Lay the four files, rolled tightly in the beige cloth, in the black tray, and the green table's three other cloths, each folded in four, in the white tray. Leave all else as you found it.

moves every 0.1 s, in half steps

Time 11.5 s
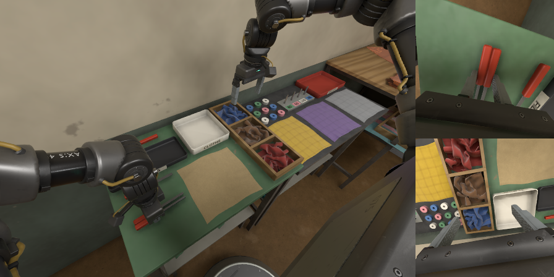C548 R539600391500600500421500439110e597515373 L464652303500600501440499580032e429545269

L500500500500500500493
hold
hold
hold
L500500500500500500504
hold
hold
hold
hold
hold
hold
hold
hold
hold
hold
hold
hold
hold
hold
hold
hold
hold
hold
hold
hold
hold
hold
hold
hold
hold
hold
hold
hold
hold
hold
hold
hold
hold
hold
hold
hold
hold
hold
hold
hold
hold
hold
hold
hold
hold
L500500500500500500490
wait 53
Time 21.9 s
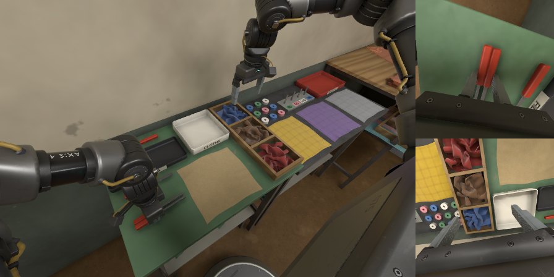C548 R539600391500600500421500439110e597515373 L464653303500600501440499580031e429546269

L503482499
L504466500498500499500
L508458503
L514464504
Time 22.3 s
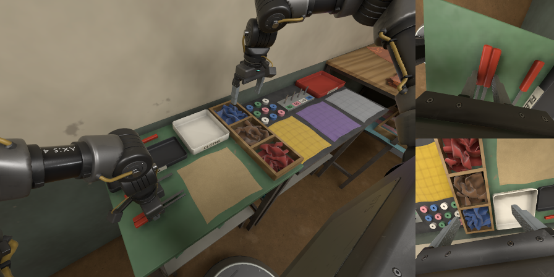C548 R539600391500600500421500439110e597515373 L465647303501600500440500580031e429542268

L527478513
L544492521500502500500
L562500530500504500500e546498551
L578500538500504500500
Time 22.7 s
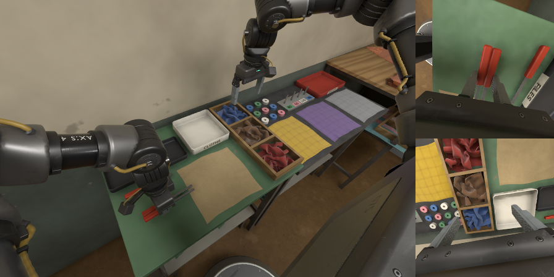C548 R539600391500600500421500439110e597515373 L473644307500600500441500581031e435540275

L594498546500504500500
L600500548500506500500
L599500549500506500500
L596500547500506500500e585504557
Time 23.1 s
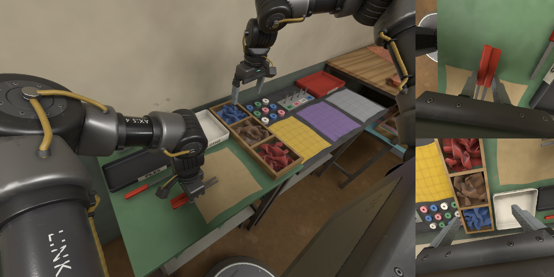C548 R539600392500600500421500439110e597515373 L491644316500600500444500583031e451542288

L587498542
L574500533500504500500
L556502524
L537508517
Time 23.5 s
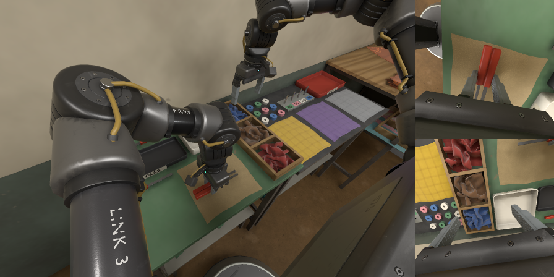C548 R539600392500600500421500439110e597515373 L509644324500600499447501585031e466543297

L524518511
L519528507
L512528503
L506522502
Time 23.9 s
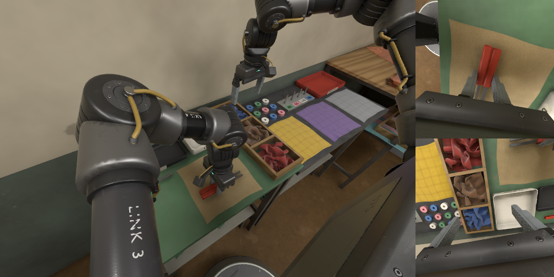C548 R539600391500600500421500439110e597515373 L514649326500600499447501585031e470548299

L502514501
L500510500
hold
hold
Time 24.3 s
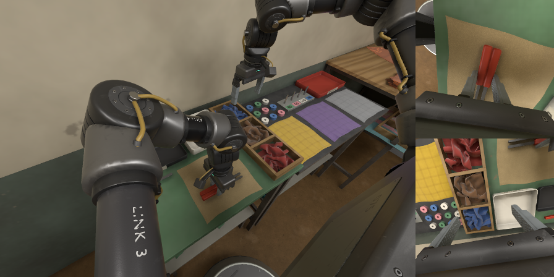C548 R539600392500600500421500439110e597515373 L515652326500600499447501585031e470550299

hold
hold
L498500499502500501504
hold
hold
hold
hold
hold
hold
hold
hold
hold
hold
hold
hold
hold
hold
hold
L500500500
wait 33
L501500498500500500510
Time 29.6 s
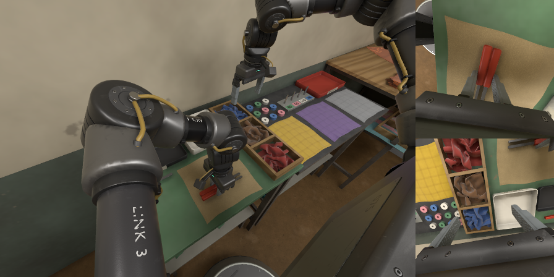C548 R539600392500600500421500439110e597515373 L514652326500600500447500585031e470550299

hold
L500498500500500500509
hold
L500498500500500500503
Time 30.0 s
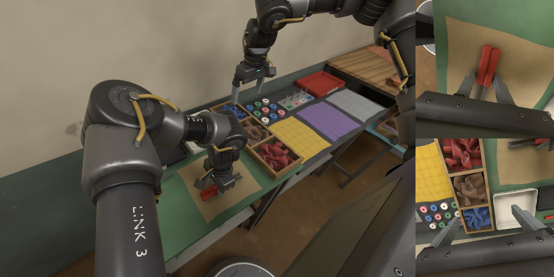C548 R539600392500600500421500439110e597515373 L514652326500600500447500585040e470549299

L498490499
L498478499500500500507
L497460498e495462492
L495448497500500500503
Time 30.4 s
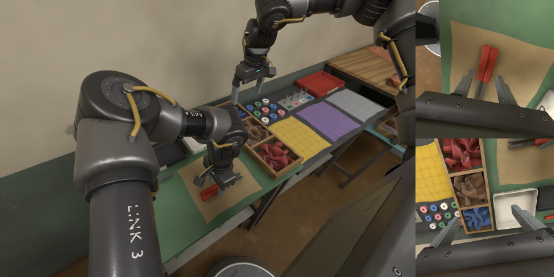C548 R539600392500600500421500439110e597515373 L514646326500600500447500585050e470546299

L494448498
L497460498
L498478499
hold
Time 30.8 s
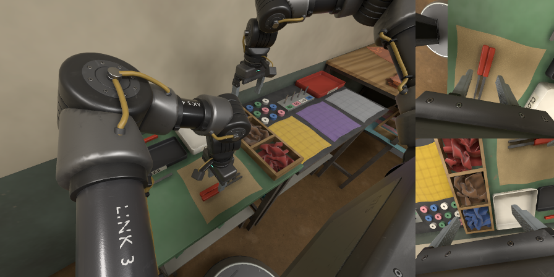C548 R539600391500600500421500439110e597515373 L513639326500600500447500585050e468539297

hold
hold
L492498505
L481498511503498499500
L464496520506498499500
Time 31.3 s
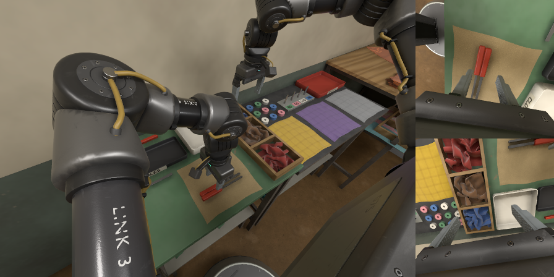C548 R539600392500600500421500439110e597515373 L511639327500600501446499584050e467539296

L449496527506500499500
L435494539508500498500
L426492545510498499497e464490479
L415490550511498498500
